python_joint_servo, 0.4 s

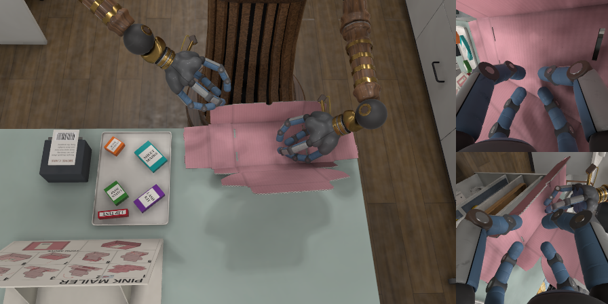R joints -89 -66 33 118 92 -14 -20, 384 -151 963, 27 76 -59, 81 15 56, 50, tips 0 -35 179, 35 0 179, 0 35 179, -35 0 179. L joints -19 -4 20 92 46 -89 -47, 508 61 872, 1 -70 -71, -70 50 -50, 34, tips 0 27 178, 27 0 179, 0 -27 179, -26 1 178. Torso joints 600. Base. Camera 1035 -171 2040, -40 4 -92, 2 100 4
right.servo_j([-1.552, -1.150, 0.569, 2.056, 1.599, -0.248, -0.343])
right.gripper.move(0.050)
right.move_thumb(0.000, -0.035, 0.179)
right.move_index(0.035, 0.000, 0.179)
right.move_middle(0.000, 0.035, 0.179)
right.move_ring(-0.035, 0.000, 0.179)
left.servo_j([-0.327, -0.067, 0.347, 1.601, 0.803, -1.553, -0.827])
left.gripper.move(0.034)
left.move_thumb(0.000, 0.027, 0.178)
left.move_index(0.027, 0.000, 0.179)
left.move_middle(0.000, -0.027, 0.179)
left.move_ring(-0.026, 0.001, 0.178)
torso.move(0.600)
base.move(0.000, 0.000, 0.000)

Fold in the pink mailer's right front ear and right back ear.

right.servo_j([-1.494, -1.091, 0.669, 1.972, 1.861, -0.449, -0.662])
right.move_thumb(0.000, -0.034, 0.179)
left.servo_j([-0.327, -0.068, 0.346, 1.576, 0.808, -1.539, -0.837])
left.gripper.move(0.046)
left.move_thumb(0.000, 0.037, 0.182)
left.move_ring(-0.034, 0.008, 0.181)
